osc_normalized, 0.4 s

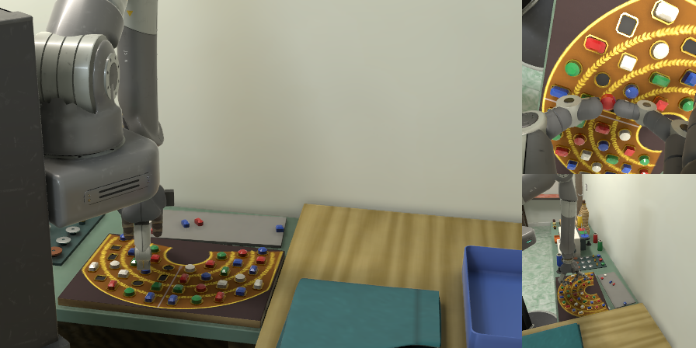R 321 207 66, 1 0 -100, 58 81 0, 12, tips 0 -20 158, 30 115 165, 0 16 160, -30 118 163. Base. Camera -590 -1088 892, 64 67 -37, 73 -68 2

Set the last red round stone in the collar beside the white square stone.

[-0.082, 0.008, -0.007, 0.004, 0.005, -0.004, 0.87, 0.000, 0.000, 0.000, 0.000, 0.000, 0.000, 0.000, 0.000, 0.000, 0.000, 0.000, 0.000, 0.000, 0.000, 0.000]
